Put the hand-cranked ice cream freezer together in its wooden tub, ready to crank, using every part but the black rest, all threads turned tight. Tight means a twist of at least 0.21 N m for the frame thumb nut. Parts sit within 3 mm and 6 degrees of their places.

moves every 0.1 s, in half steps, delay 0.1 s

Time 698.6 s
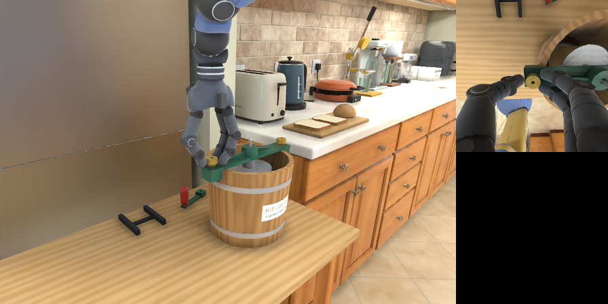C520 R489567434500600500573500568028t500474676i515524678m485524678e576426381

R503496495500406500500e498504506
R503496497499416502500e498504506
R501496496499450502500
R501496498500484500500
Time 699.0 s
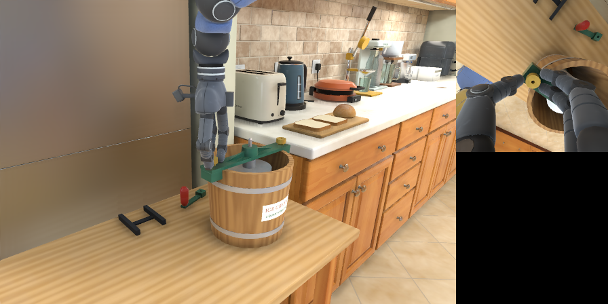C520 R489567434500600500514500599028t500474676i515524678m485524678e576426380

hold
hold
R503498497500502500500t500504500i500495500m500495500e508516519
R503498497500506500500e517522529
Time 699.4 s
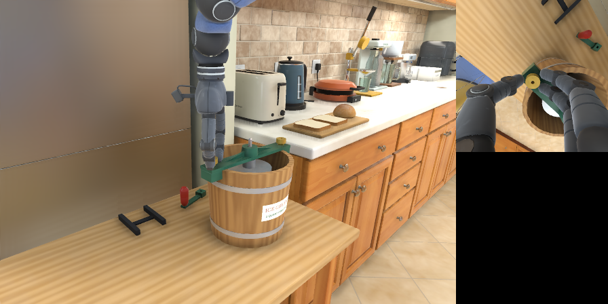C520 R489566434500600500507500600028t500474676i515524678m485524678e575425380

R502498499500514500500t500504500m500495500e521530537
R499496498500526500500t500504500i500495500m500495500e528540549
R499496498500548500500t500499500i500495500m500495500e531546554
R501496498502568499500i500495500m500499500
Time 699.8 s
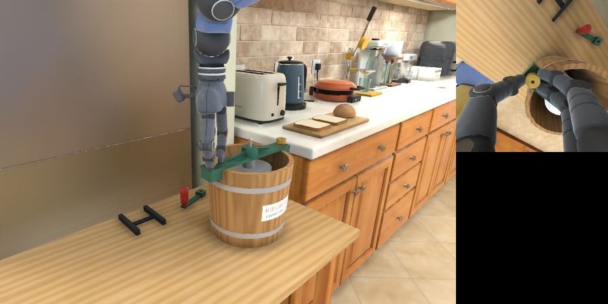C520 R489567434500600500518500598019t500478676i515519678m485519678e581431387

R499498498502580499500t500503499i500499499m500498499
R497498497501590498500t500509498i500499499m500496498
R501498498500596500500t500511496i500495497m500492496
R501498498500600500500t500509497i500493497m500491497
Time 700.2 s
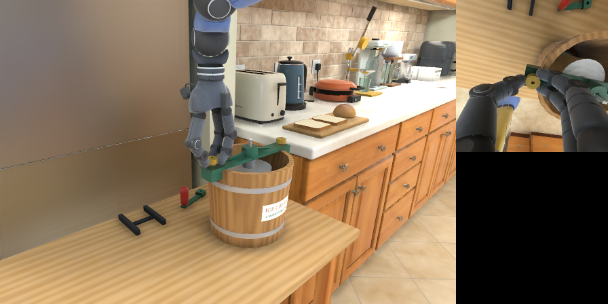C520 R489567434500600500569500572017t500478676i515517678m485519679e585437394

R502496499501600498500t500509497m500490497
R500496500501600498500m500491497
R501496498502600499500
R502496499502600499500
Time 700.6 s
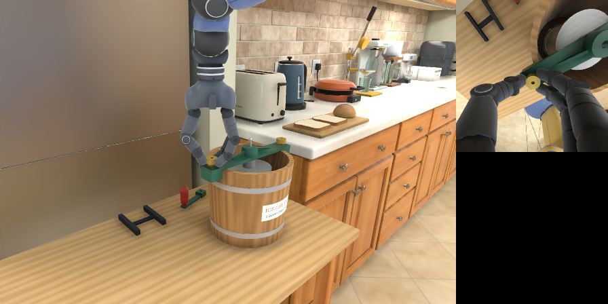C520 R489567435500600499600500505015t500479676i515516677m485518678e589444400

R502496499500600500500
R502496499500596500500
R502496499501592498500e500520515
R501496498501590498500
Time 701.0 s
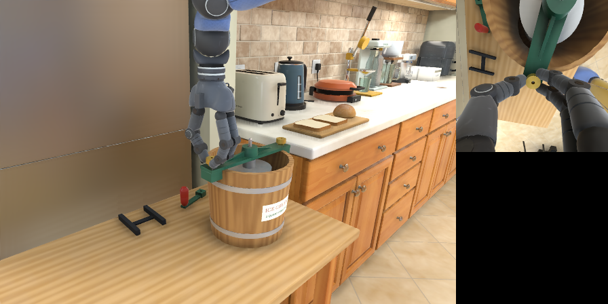C520 R489567435500600500571500430015t500479676i515516677m485518678e592451405

R501496498502592499500
R502496499502596501500
R502496499500596500500
R502496499500596500500
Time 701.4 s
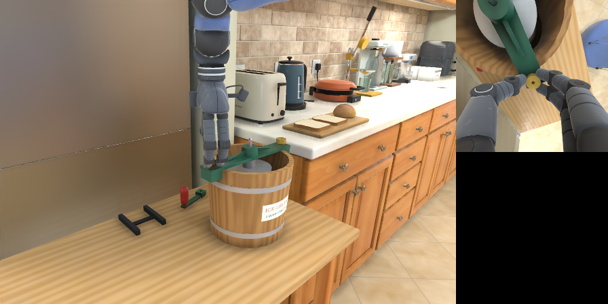C520 R489567435500600500517500402015t500479676i515516677m485518678e594455408

R501496498501596498500
R501496498501596498500
R501496498500596500500
R501496496502596501500
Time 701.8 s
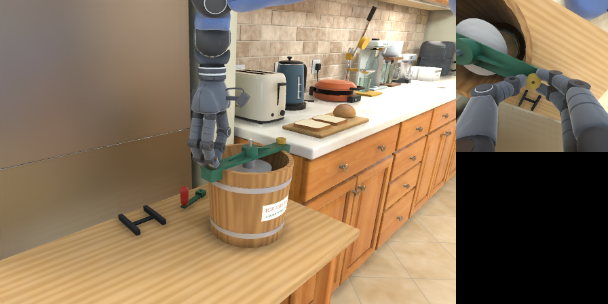C520 R490567435500600500448500415015t500480676i515517677m485518678e595460411

R501496498502596499500
R501496498501596498500
R501496498500594500500e498500501
R501496498502592501500e498488493
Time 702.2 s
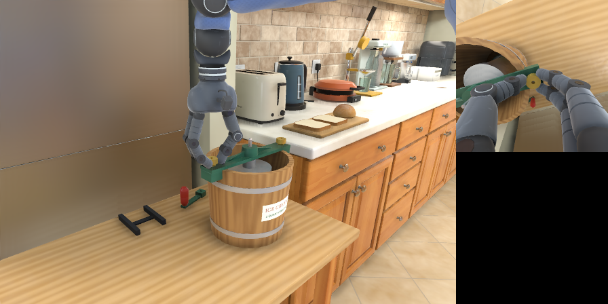C520 R490567435500600500404500471015t500480676i515517677m485518678e596464414

R501496496502590501500
R501496498500592500500
R501496498500594500500
R501496498501592498500e495502503
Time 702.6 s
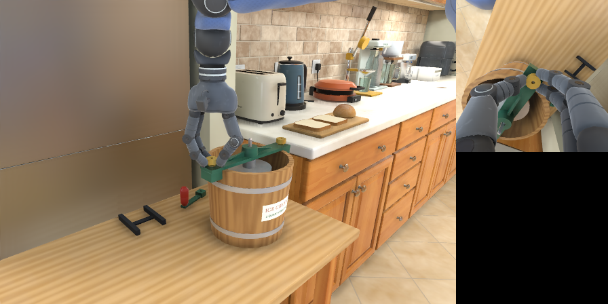C520 R490567434500600500408500538015t500479676i515516677m485518678e596464414

R501496498501590498500
R501496498502570501500
R501496498502534501500
hold
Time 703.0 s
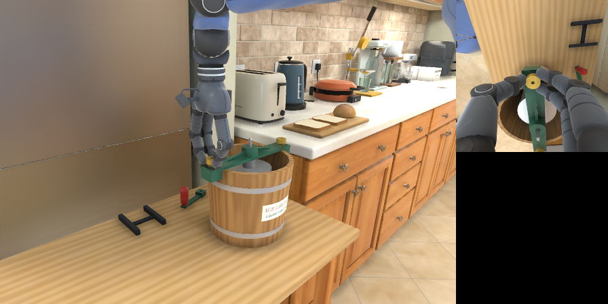C520 R489567434500600500448500586015t500479676i515516677m485518678e596466415

hold
R502496499500498500500t500507497i500496499m500494498e499492496
R502494499500496500500t500502499i500499499m500498499e497482489
R502494499500488500500t500499500i500501500m500501500e496476484
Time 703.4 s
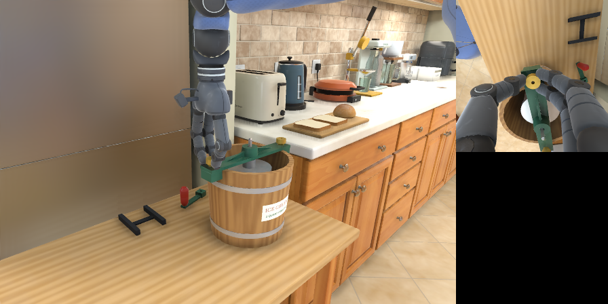C520 R489567434500600500451500587015t500479676i515516677m485518678e596464414

R502494499500474500500t500498500i500502500m500502500e499492496
R502494499499444502500t500497500i500503500m500504500
R502498499499418502500t500496500i500503500m500504500
R502496499500406500500i500503500
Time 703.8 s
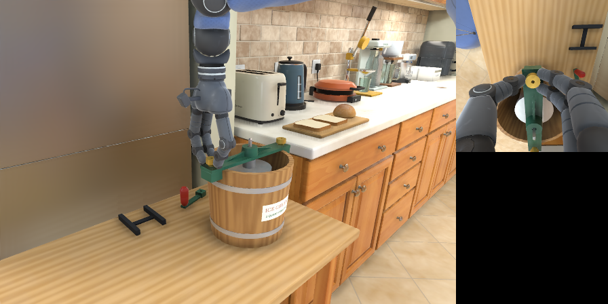C520 R490567434500600500433500574020t500477677i515519677m485520678e596461413

R502496499500404500500t500499500
R501496498500404500500
R502498499499404502500i500501500m500502500
R502496499499402502500i500502500
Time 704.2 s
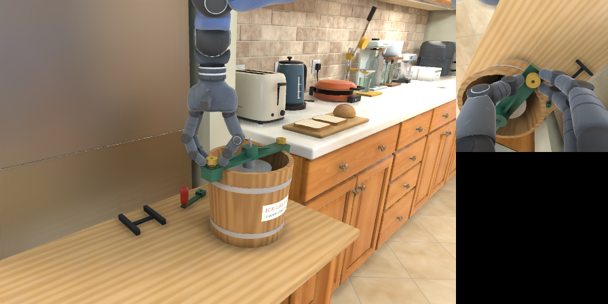C520 R490567435500600500401500512026t500474677i515522678m485523678e594456409

R502496501500404500500
R498496499500404500500
R501496498500404500500
R501496498499404502500
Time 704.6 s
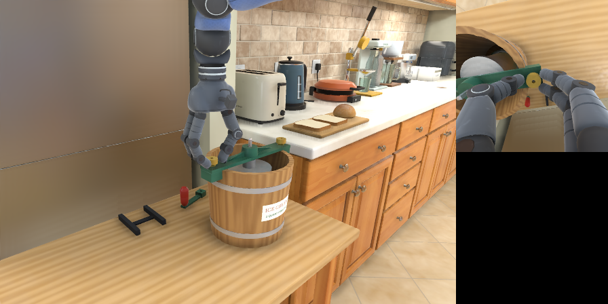C520 R490567435500600500418500443027t500474677i515524678m485524678e592451406

R501496498499404502500i500501501e487474480
R501496498499404502500
R499496498500402500500i500501500
R499498498500400500500
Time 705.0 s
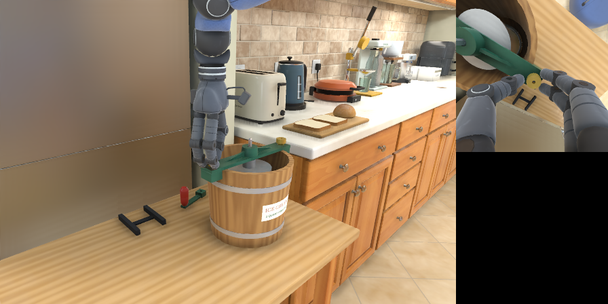C520 R489567435500600500477500403028t500474677i515525678m485524678e590445401

R499498498499400502500
R501496498499400502500
R501496496499398502500
R500496494499398502500e476472473
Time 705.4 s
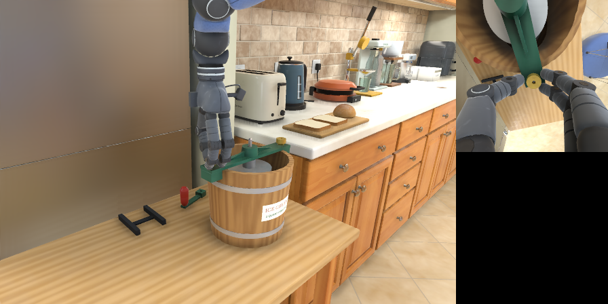C520 R489567435500600500550500413028t500474677i515525678m485524678e586439395

R499496496499400502500
R501496496499400502500
R501496496499400502500
R501496496499400502500
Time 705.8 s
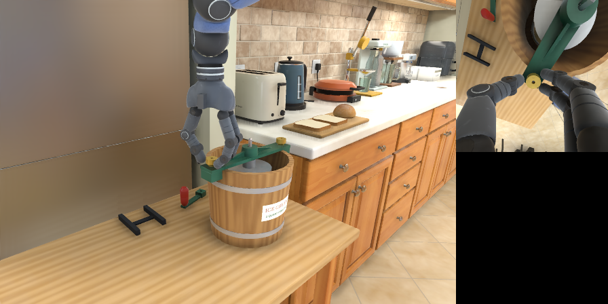C520 R489567435500600499596500472028t500474677i515525678m485524678e581432388

R501496496499400502500
R502496494499402502500
R503496495500404500500e483490485
R503496495500404500500e494500498
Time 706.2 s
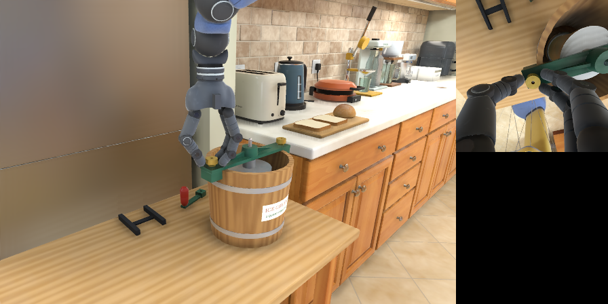C520 R489567434500600500585500553028t500474677i515525678m485524678e575426381

R503498497499404502500e498504506
R503496497499404502500e500504506
R503496497499404502500e498504508
R503496497500432500500e498506508
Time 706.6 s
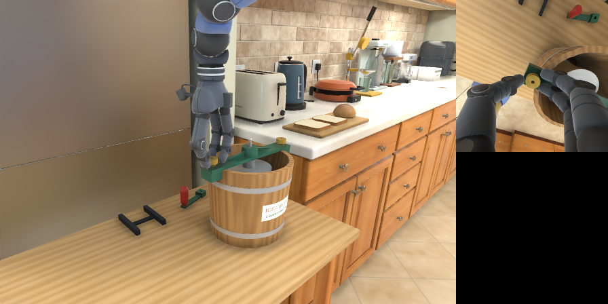C520 R489567434500600500536500593028t500474677i515525678m485524678e576426380

R503496497500472500500
hold
R501496498
Rt500502500i500499500m500498500
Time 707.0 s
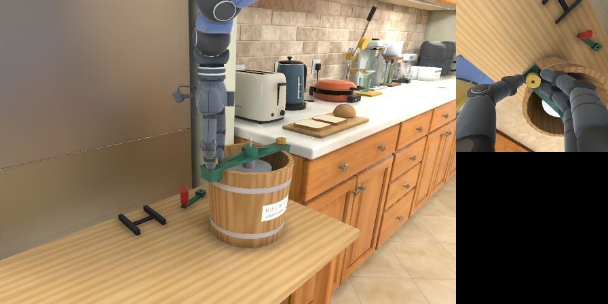C520 R489567434500600500506500600028t500474677i515525678m485524678e576426381

Rt500505500i500496500m500495500
R501498498500504500500m500495500e505514520
R499498498500512500500t500505500i500496500m500495500e517526536
R501498498500522500500t500501500i500496500m500495500e525538546
R501496498502540501500t500499500i500496500m500498500e531548554
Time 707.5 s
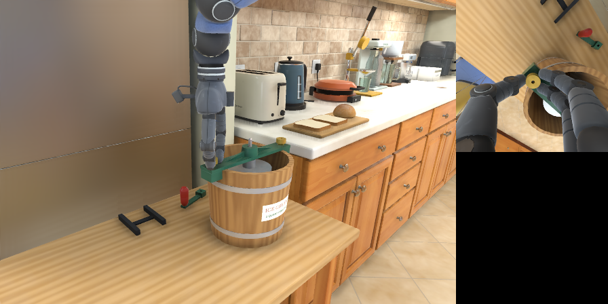C520 R489567434500600500510500599020t500478677i515521678m485520678e578428384

R499496498502562499500i500496501m500500499
R499498498501576498500i500495500
R499498498501588498500t500505499i500499500m500496499
R501498498500596500500t500509497i500498498m500492498
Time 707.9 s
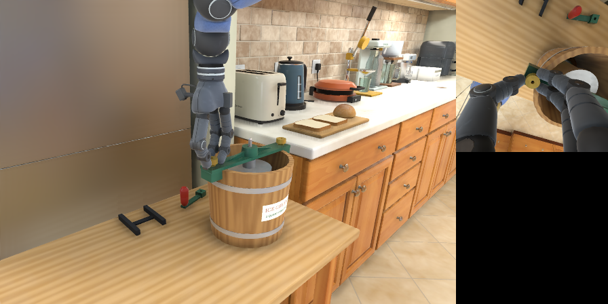C520 R489567434500600500551500586019t500477677i515517679m485520678e584435392

R501498498500600500500t500512496i500495497m500489497
R500498500501600498500
R501496498502602499500
R501496498502602499500
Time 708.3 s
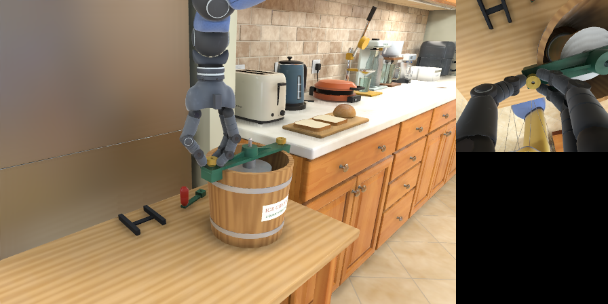C520 R488567435500600499596500530016t500479677i515517677m485519678e588442398

R501496498500600500500
R501496498500600500500
R501496498500596500500
R501496498502590499500e502520517
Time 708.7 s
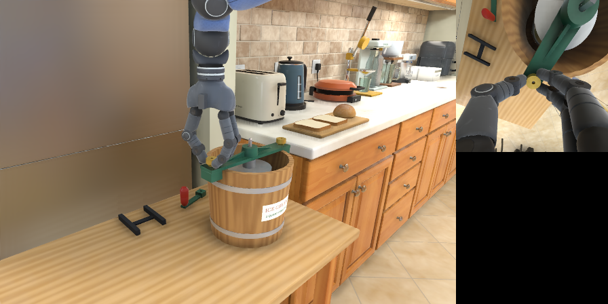C520 R489567435500600500589500455016t500479677i515517677m485519678e591448403

R501496498502586499500
R501496498501590498500
R501496498500594500500
R501496498502596501500
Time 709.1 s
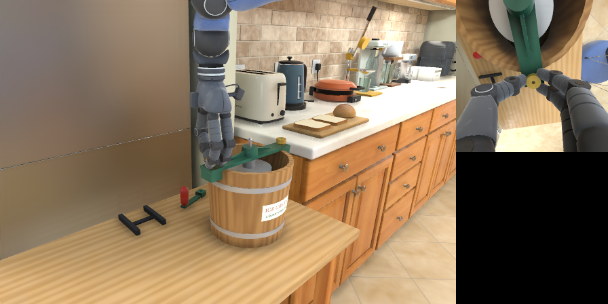C520 R489567435500600500541500409016t500479676i515517677m485519678e592453407

R501496498502596501500
R501496498500596500500
R499496498500596500500
R499496498501596498500
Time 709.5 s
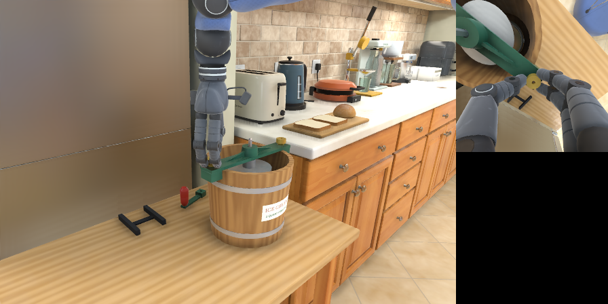C520 R490567435500600500471500404016t500479676i515517677m485519678e595459411

R499496498501596498500
R499496498502596501500
R499496498502596501500
R501496498500596500500e498512506
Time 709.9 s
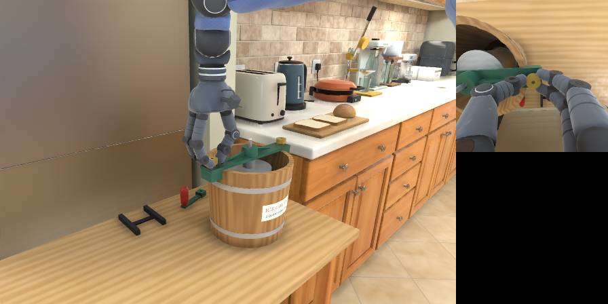C520 R490567435500600500415500448016t500479676i515517677m485518678e596463414

R499496498500594500500e494488492
R499496498502590499500
R499496498502590499500
R499496498500594500500
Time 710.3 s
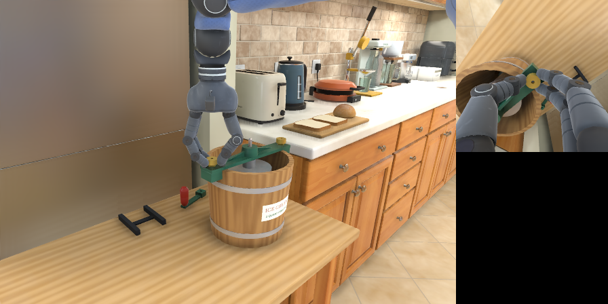C520 R490567434500600500401500516016t500479677i515517677m485517678e595463413

R499496498500594500500e500508506
R499496498502592501500
R499496498502580501500
R501496498500548500500
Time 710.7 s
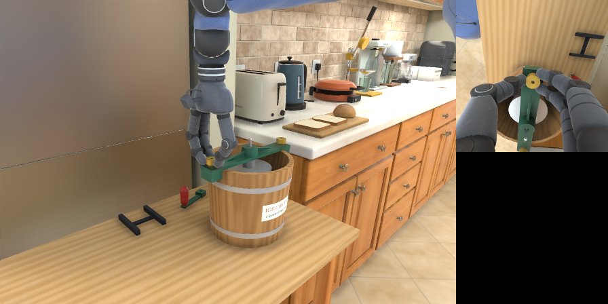C520 R489567434500600500435500576016t500479677i515517677m485517678e596465415

hold
hold
R501496498t500509497m500492498e499498498
Rt500505498i500498499m500496499e498490493
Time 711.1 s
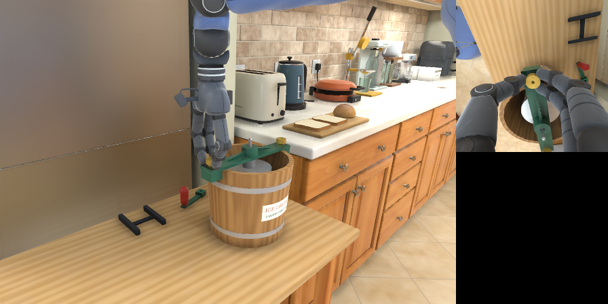C520 R489567434500600500452501588016t500479677i515517677m485517678e596466415

R501494498500496500500t500499500i500501500m500501500e496482491
R501494498500488500500t500498500i500502500m500502500e495476486
R501496498500476500500t500497500i500503500m500503500e499494496
R502496499499446502500t500497500i500504500m500504500
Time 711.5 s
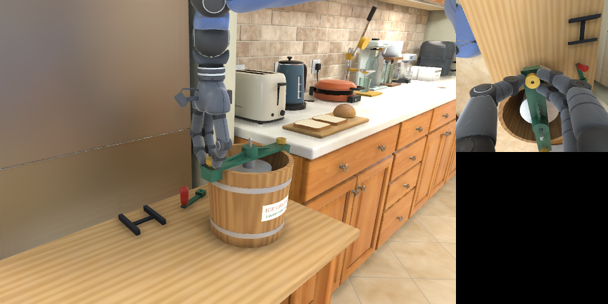C520 R489567434500600500448501586019t500477677i515518677m485518678e595461413

R502498499499418502500t500497500m500504500
R502496499500406500500t500499500i500503500m500504500
R502494499500404500500i500503501
R501494498499404502500
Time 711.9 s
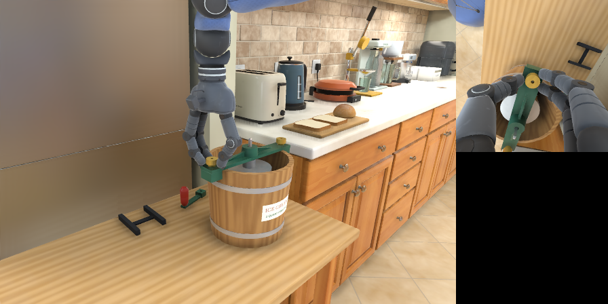C520 R490567435500600500412500547026t500474677i515522677m485523678e595459411

R502498499499404502500
R502498501500404500500i500501500
R502496501500404500500
R499496498499404502500
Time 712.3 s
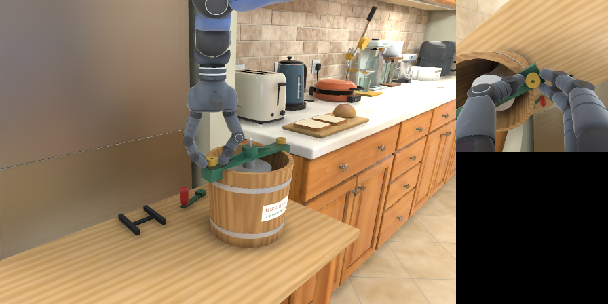C520 R490567435500600500405500468027t500474677i515524678m485524678e593453407

R501496498499404502500
R501496498500404500500
R500496500500404500500
R499496498499402502500e483472479
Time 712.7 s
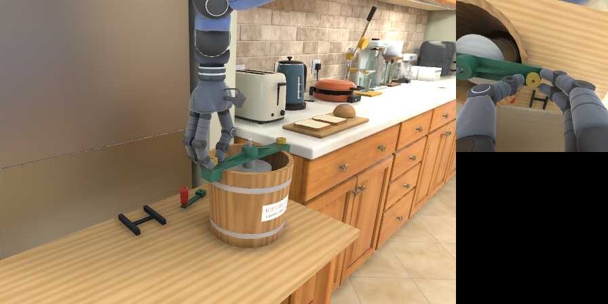C520 R489567435501600500451500413028t500474677i515524678m485524678e590447402

R501498498499402502500
R501496498499400502500
R501496498499400502500
R499496496499400502500
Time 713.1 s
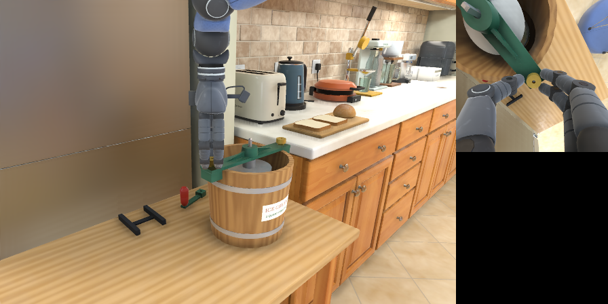C520 R489567435500600499514499401028t500474677i515524678m485524678e588442398

R499496496500400500500
R499498496500400500500
R499496496499398502500
R501496496499398502500
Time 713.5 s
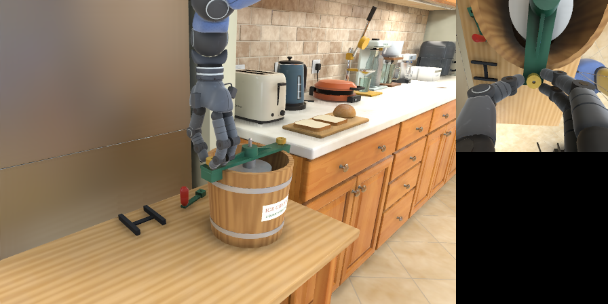C520 R488567435501600500578499438028t500474677i515524678m485524678e583436392

R501496496499400502500e477474471
R502496494499400502500
R502496494499400502500
R501496496499402502500
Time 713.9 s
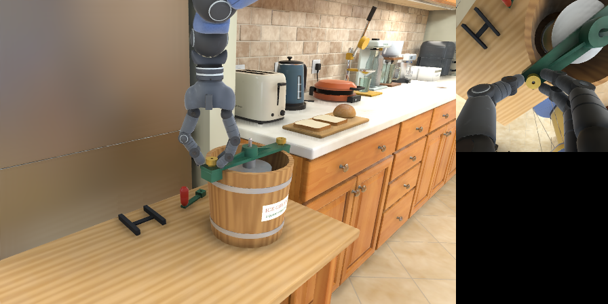C520 R488567435501600500600499509028t500474677i515524678m485524678e578429385

R503496497499404502500e484490490
R503496495499404502500e495500503
R503498497499404502500e500506508
R503498497500404500500e498508508
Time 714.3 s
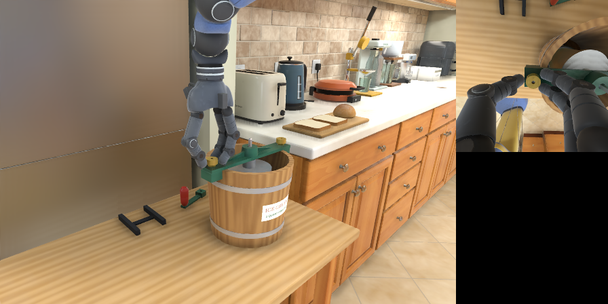C520 R488567434500600500567500574028t500474677i515524678m485524678e575426381

R503496497500404500500e498506506
R503496497500432500500
R503496497500472500500
R501496496
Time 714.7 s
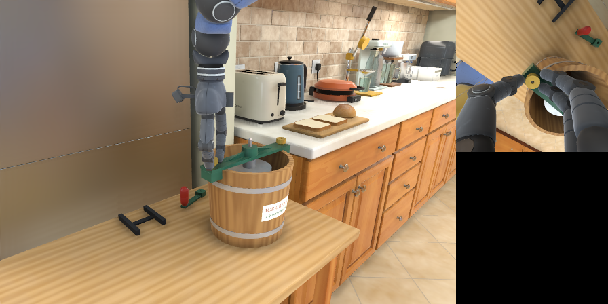C520 R489567434500600500509500600028t500474677i515524678m485524678e575425380

hold
Rt500502500i500498500m500498500e500510515
R501498498500502500500t500506500i500495500m500494500
R502498499500504500500e510518523
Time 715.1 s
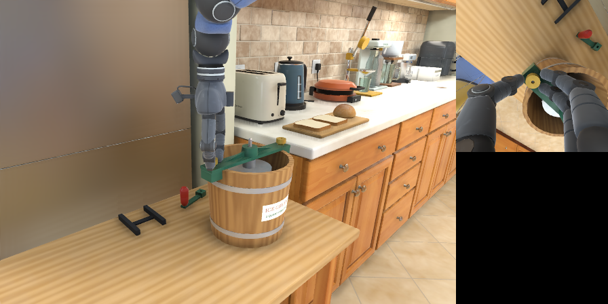C520 R489567434500600500507500600027t500474677i515524678m485524678e576426380

R501496498500512500500t500506500i500495500m500494500e520528534
R501496498500520500500t500500499i500495500m500494500e528536544
R501496498500540500500i500495500m500499499e531546554
R499496498500562500500t500503499i500499500m500498499
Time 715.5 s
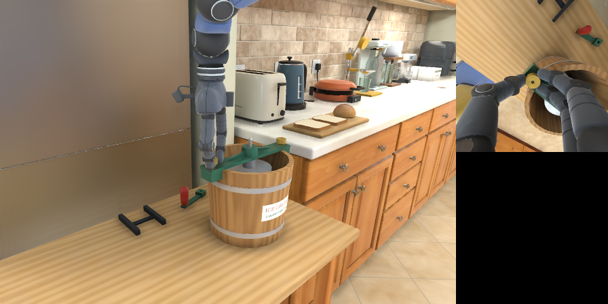C520 R489567434500600500515500599018t500478677i515519678m485518679e580430386

R499498498501576498500t500508498i500499499m500496498
R499496498502588499500t500512497i500497498m500492498
R498496499502596499500t500513496i500494497m500491497
R500498500500600500500t500511496
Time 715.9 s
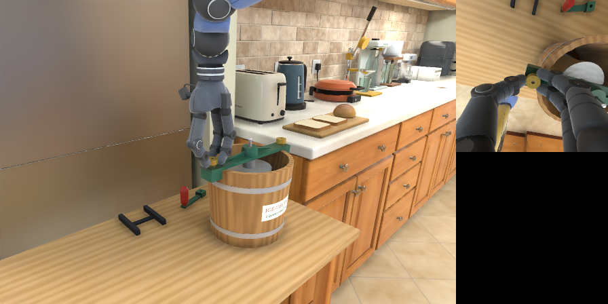C520 R488567434500600500572500570016t500480677i515518678m485519679e586438395

R502498501500600500500m500490496
R502496501501600498500i500494498
R500496500502600499500
R500498500502602499500
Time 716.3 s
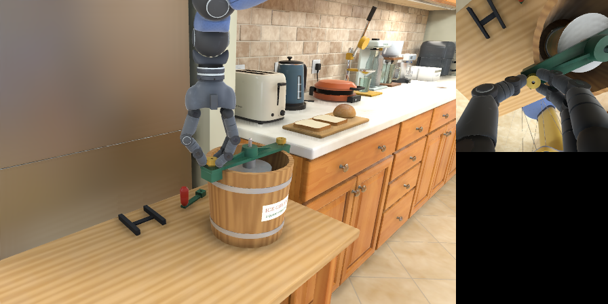C520 R488567435500600499599500511015t500480677i515517677m485518678e589444399

R502496501500602500500
R502496501500596500500
R502496499501592498500e500520515
R502496499501590498500
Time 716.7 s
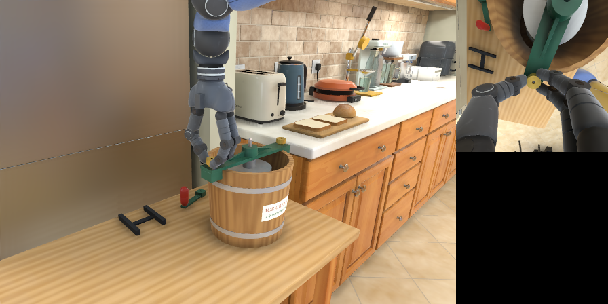C520 R489567435500600500580500440015t500481676i515517677m485519678e592450405

R501496498502592499500
R502496499502594501500
R502496499500596500500
R501496498501596498500
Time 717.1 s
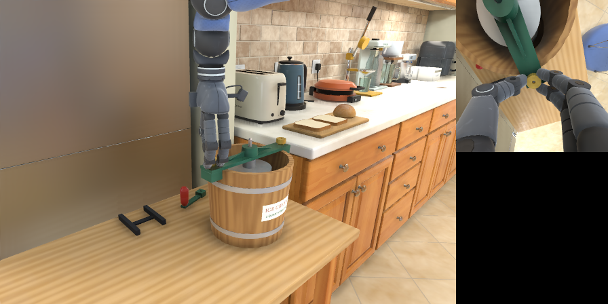C520 R489567435500600500523500403015t500481676i515517678m485519678e594454408

R501496496501596498500
R501496496502596501500
R501496498502596501500
R501496498500596500500
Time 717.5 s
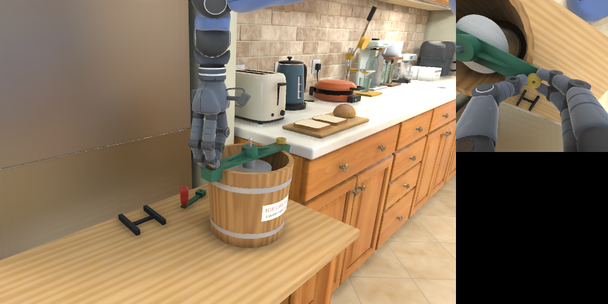C520 R490567435500600500452500412015t500481676i515518678m485519678e595460411

R499496496500596500500
R499496498500596500500
R499496498501594498500e497506505
R499496498502592499500e491486494
